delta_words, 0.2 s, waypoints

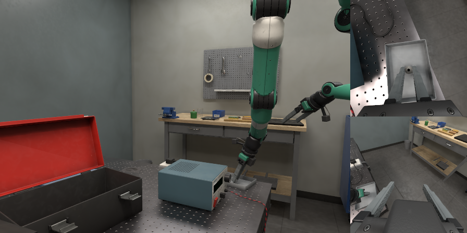R 555 152 1188, -31 60 74, 92 0 39, 80. L 285 418 1132, -29 92 27, 66 0 75, 21. Base. Camera 442, 0 11 99, 100 0 0

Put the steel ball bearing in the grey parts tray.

R right 0 tipaway 0 L down 3 tipaway 0 close 20 B500500500
